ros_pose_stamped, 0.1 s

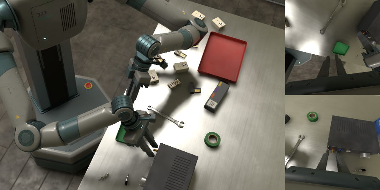R 690 75 40, 40 28 -87, 57 -82 0, 30. L 491 94 91, 17 -41 -90, 91 -28 30, 22. Camera 1147 -382 1393, -42 35 -84, 56 82 6
right_pose: {position: {x: 0.6903, y: 0.0746, z: 0.0403}, orientation: {x: -0.923, y: -0.291, z: -0.239, w: 0.078}}
right_gripper: {position: 0.0297}
left_pose: {position: {x: 0.4908, y: 0.0941, z: 0.0910}, orientation: {x: 0.797, y: 0.559, z: -0.047, w: 0.223}}
left_gripper: {position: 0.0222}

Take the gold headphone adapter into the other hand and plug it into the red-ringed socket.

right_pose: {position: {x: 0.6815, y: 0.0686, z: 0.0417}, orientation: {x: -0.923, y: -0.291, z: -0.239, w: 0.078}}
left_pose: {position: {x: 0.4909, y: 0.0946, z: 0.0910}, orientation: {x: 0.797, y: 0.559, z: -0.047, w: 0.223}}
